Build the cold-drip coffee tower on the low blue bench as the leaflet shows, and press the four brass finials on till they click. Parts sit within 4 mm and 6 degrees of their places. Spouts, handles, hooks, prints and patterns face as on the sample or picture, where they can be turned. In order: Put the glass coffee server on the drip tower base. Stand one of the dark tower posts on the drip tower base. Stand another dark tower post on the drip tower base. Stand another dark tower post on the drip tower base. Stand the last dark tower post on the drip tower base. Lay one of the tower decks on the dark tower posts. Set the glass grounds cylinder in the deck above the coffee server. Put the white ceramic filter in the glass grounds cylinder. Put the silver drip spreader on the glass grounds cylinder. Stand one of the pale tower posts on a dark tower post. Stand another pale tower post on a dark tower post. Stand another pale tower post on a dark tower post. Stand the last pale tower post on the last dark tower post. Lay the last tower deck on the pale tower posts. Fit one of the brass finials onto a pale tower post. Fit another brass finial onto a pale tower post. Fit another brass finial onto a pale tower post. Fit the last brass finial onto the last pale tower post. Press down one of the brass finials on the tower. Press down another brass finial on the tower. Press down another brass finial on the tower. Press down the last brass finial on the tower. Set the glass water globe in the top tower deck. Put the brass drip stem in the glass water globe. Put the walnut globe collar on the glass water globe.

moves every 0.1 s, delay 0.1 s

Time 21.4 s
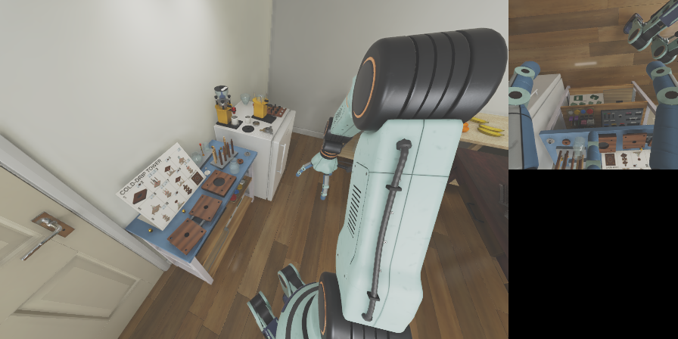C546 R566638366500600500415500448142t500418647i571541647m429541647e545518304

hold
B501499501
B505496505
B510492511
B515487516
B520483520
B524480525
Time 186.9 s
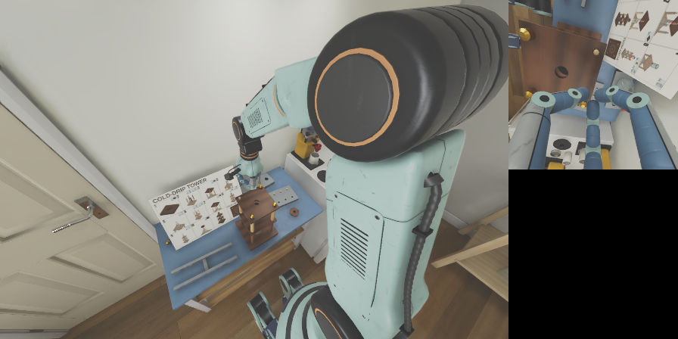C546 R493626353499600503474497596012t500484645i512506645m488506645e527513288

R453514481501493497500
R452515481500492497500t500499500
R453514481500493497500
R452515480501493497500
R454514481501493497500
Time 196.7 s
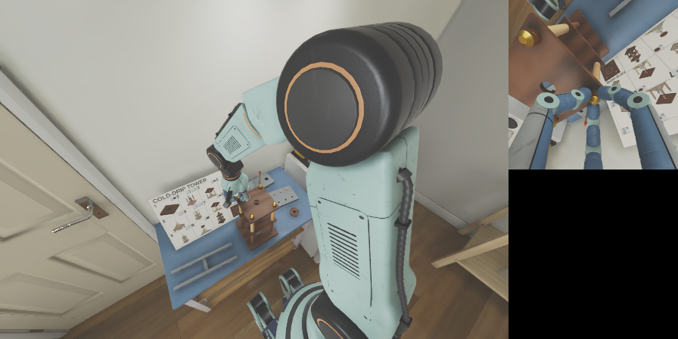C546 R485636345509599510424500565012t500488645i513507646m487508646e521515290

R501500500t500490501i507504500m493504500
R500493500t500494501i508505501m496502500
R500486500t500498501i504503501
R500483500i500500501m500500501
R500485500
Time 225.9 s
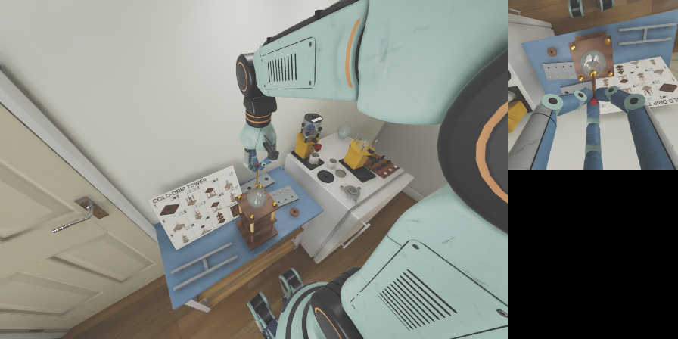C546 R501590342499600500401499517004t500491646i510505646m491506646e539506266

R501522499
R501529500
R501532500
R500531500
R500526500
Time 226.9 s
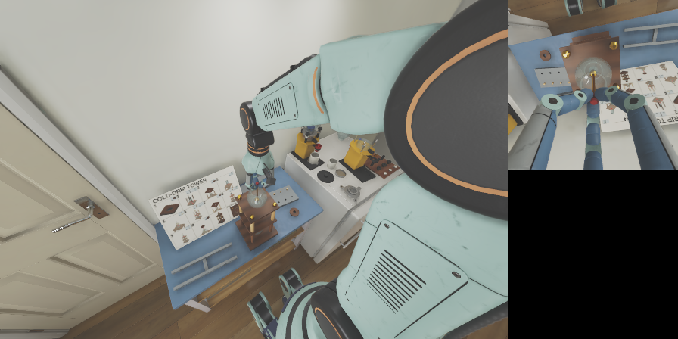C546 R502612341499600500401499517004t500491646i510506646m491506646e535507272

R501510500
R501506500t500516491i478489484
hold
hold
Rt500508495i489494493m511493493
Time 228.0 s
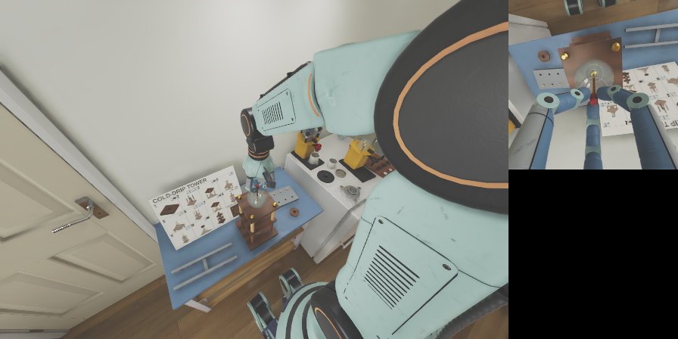C546 R502615341499600500401499517014t500486646i513508646m487508646e535508274

Ri501501501
hold
hold
R500489500t500487501i511506500m489506501
R501480500t500482501i516509500m484509501
R508486499500502500500t500485500m486508500
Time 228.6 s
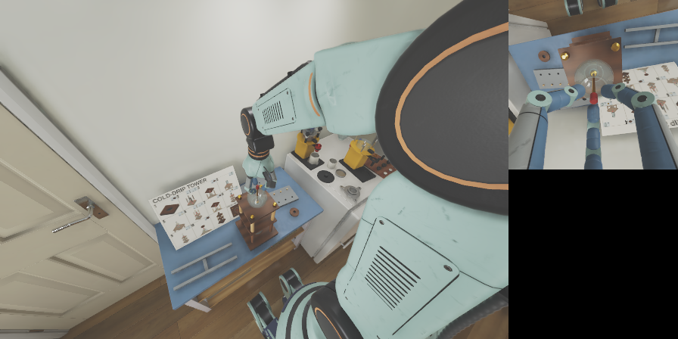C546 R502613341499600500401499517029t500477646i519511647m481511646e535507273

R517497499500504500500
R528509498500505500500
R537520497500506500500
R541525498500507499500
R543528501500508499500
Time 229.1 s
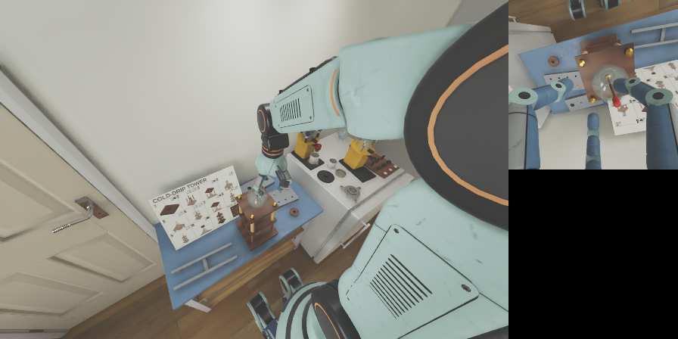C546 R514614340499600500403499524060t500462646i533519647m467519646e537507269

R541530506500508499500
R539532511500508499500
R535530518500508499500
R533530524500508500500
R530532529500508500500
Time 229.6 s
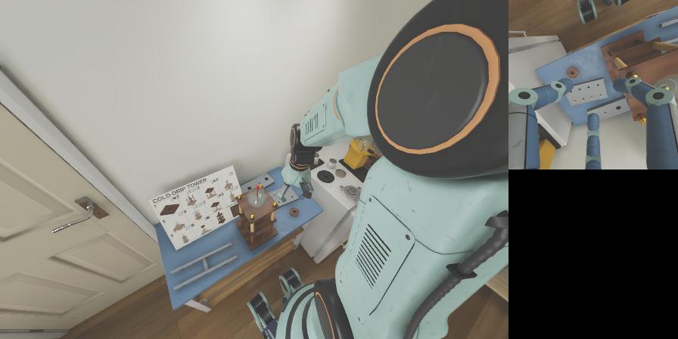C546 R535630345499600499408499538061t500462646i533519647m467519646e536509280

R526534530500508499500
R520538527501508499500
R516542523501508499500
R512547518501508499500
R508549513501508500500
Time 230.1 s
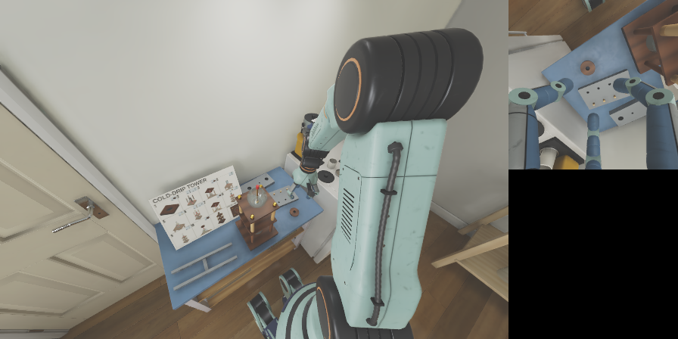C546 R549650359499600499415500552061t500462646i533519647m467519646e539519306

R505551509501508500500
R503550506500508500500
R501549504500508500500
R501547502501507499500
R500539500501506499500
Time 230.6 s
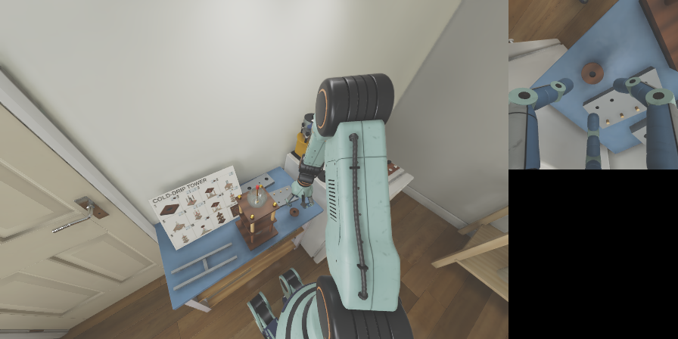C546 R552677363499600499424500565061t500462646i533519647m467519646e542537326

R500528499501504500500
R500515500
R500504501500501500500
hold
hold
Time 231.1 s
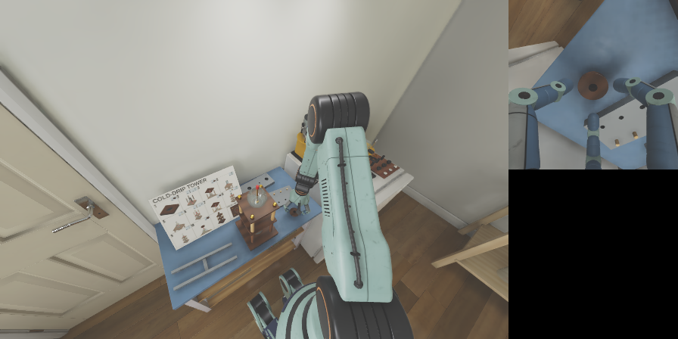C546 R552690363500600499428500570061t500462646i533519647m467519646e543546334

R500508498
R500516497501500501500
R500518499
R500515500
R500508500
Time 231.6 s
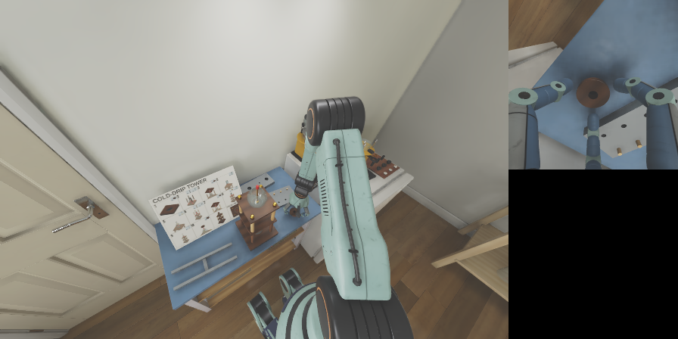C546 R552695363499600500428500570061t500462646i533519647m467519646e543550336

hold
R500500500
hold
Rt500505500i495497500m504497500
hold
Rt500505500m504498500
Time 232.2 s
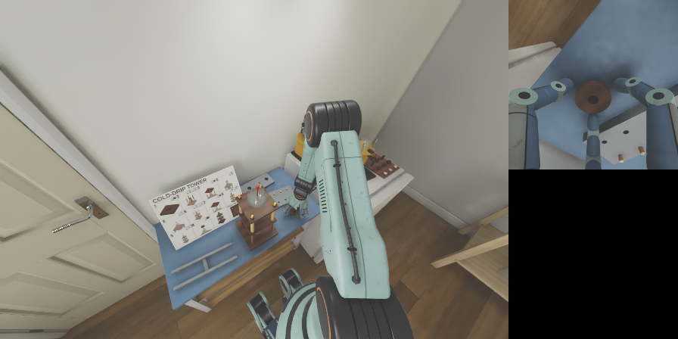C546 R552697363499600500428499570059t500463646i532519647m467519646e543552337

Rt500505500i495497500m504498500
Rt500505500i495497500m504498500
Rt500505500i495497500m504498500
Rt500503499i496497498m503498499
Rt500509496i487492494m513493495
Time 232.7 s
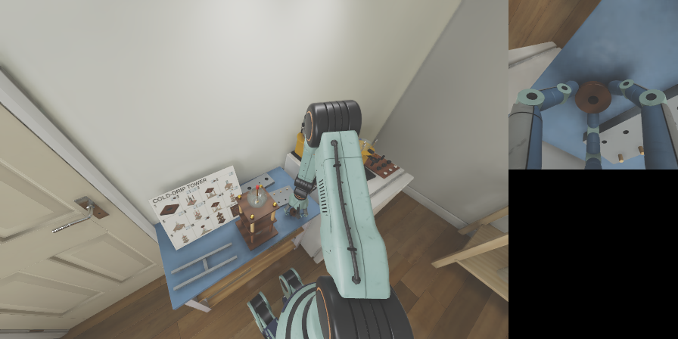C546 R552697363499600500428499570046t500470647i526515647m472516647e543552337

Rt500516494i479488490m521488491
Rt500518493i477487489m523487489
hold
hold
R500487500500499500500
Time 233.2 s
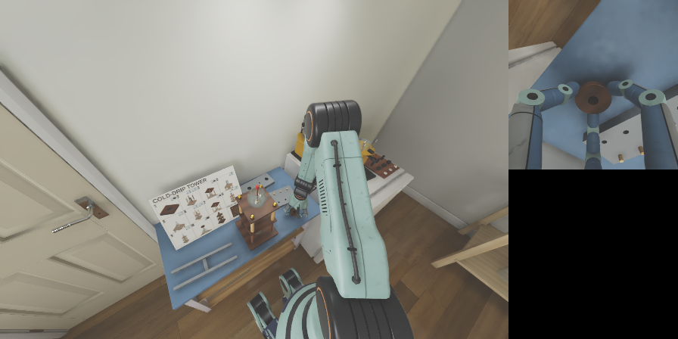C546 R552697363499600500428499570042t500471646i525514646m474515646e543552337

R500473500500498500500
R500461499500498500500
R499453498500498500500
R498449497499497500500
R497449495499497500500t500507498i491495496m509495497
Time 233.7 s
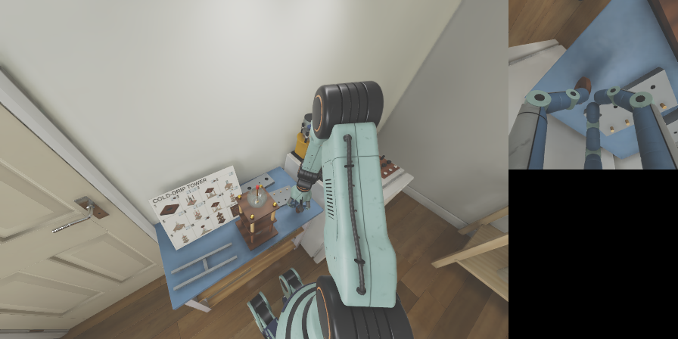C546 R552678362499600501426499567004t500487640i506504638m492505638e542539328

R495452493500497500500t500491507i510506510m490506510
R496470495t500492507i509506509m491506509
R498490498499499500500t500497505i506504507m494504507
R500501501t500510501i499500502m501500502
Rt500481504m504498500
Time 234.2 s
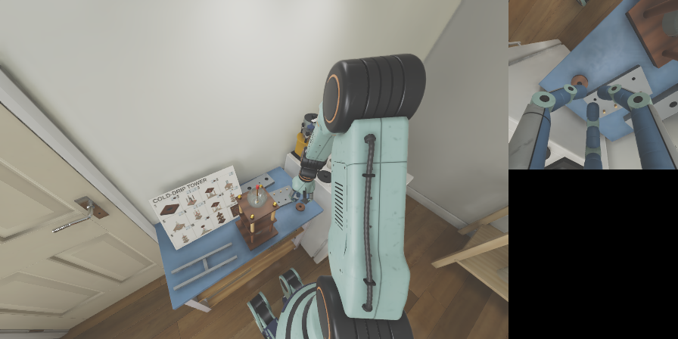C546 R550662360499600500423499564017t500483647i513507646m485508647e540526315

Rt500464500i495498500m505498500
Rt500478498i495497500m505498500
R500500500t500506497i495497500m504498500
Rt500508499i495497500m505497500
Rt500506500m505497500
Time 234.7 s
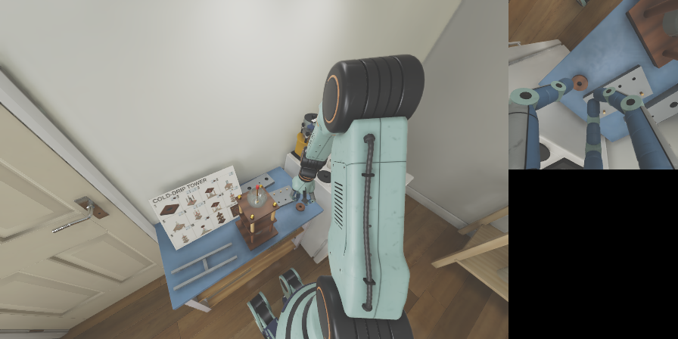C546 R550662360499600500423499564019t500466647i507504647m491505647e540526315

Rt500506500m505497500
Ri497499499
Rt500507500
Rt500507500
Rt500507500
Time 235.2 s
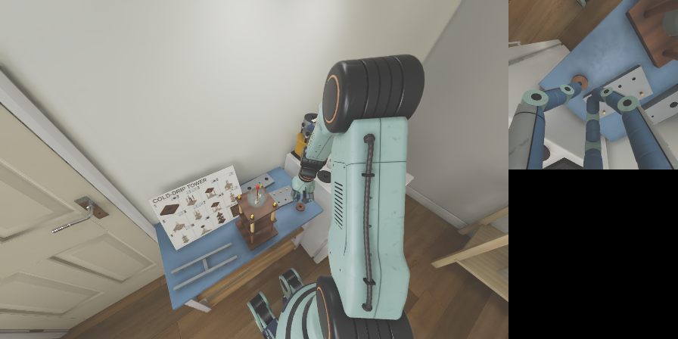C546 R550662360499600500423499564011t500474647i507503648m494503648e540526315

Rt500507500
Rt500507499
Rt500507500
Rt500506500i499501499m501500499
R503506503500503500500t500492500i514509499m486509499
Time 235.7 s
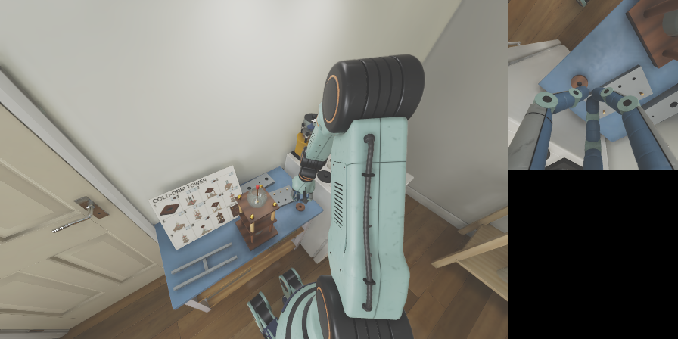C546 R550662360499600500423499564003t500486647i507503648m494503648e540526315

R508517507500507500500t500478500i524515499m476514499
R514527512500512500500t500476499i525515499m475515499
R517534516500516500500
R518537516500517499500t500494500
R518539515500517499500t500498500i503502500
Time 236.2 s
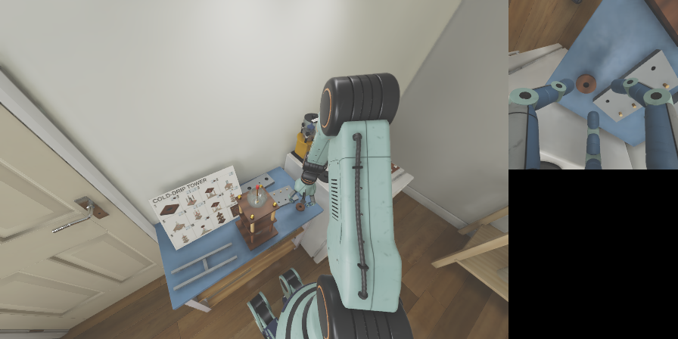C546 R556675366499600499438500578058t500462646i532518646m469518647e544534324

R513536511501515500500
R508529507501512500500
R504518503501508499500
R502508502
R500501500500500500500
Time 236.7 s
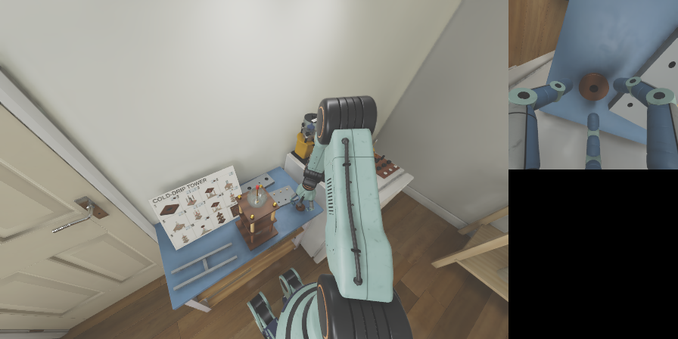C546 R562690370500600500457500590061t500461646i533519647m467519647e548548335

hold
R500500500
R500505500
R500513500
R500517500
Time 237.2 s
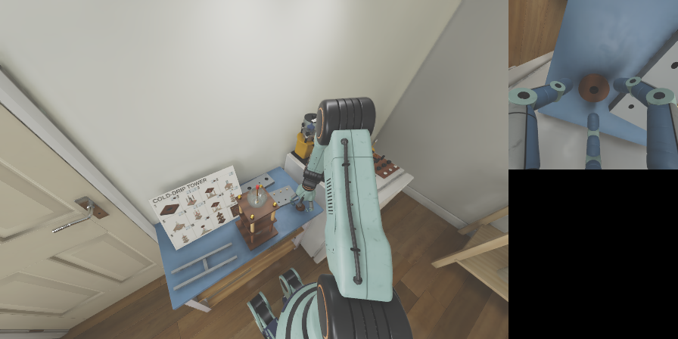C546 R562692370500600500456500590061t500461646i533519647m467519647e549549336

R500516500
R500511500
hold
hold
hold
Rt500505500i496498500m504497500
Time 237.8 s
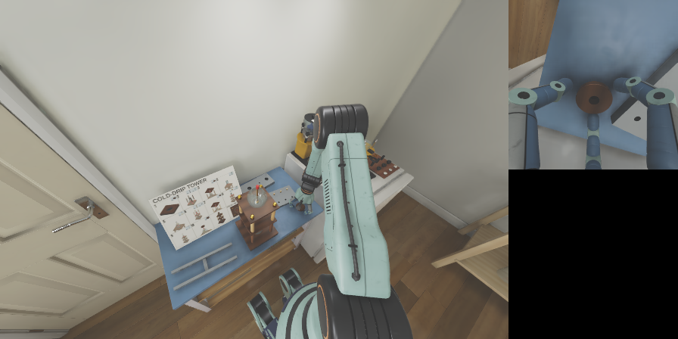C546 R562698370500600500456500590061t500461646i533519647m467519647e549555339

hold
Rt500505500i496498500m504497500
Rt500504500i496498500m504498500
Rt500504500i496498500m504498500
Rt500504500i496498500m504498500
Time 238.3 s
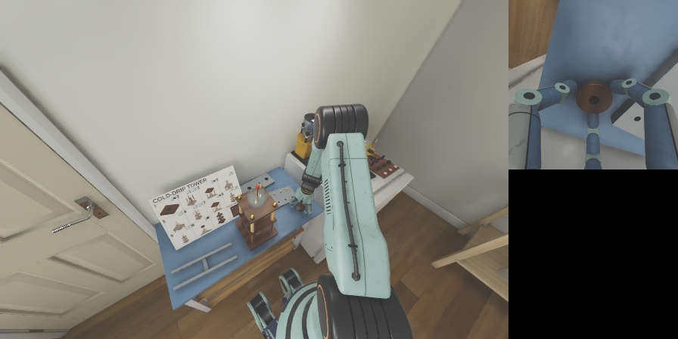C546 R562698370500600500456500590049t500468646i528517646m472516647e549555339

Rt500504500i500499500m501500500
Rt500501500i499499500m502499500
Rt500507497i489494496m511494496
Rt500514494i480489491m520488491
Rt500518493i475486488m524486488
Ri476487489
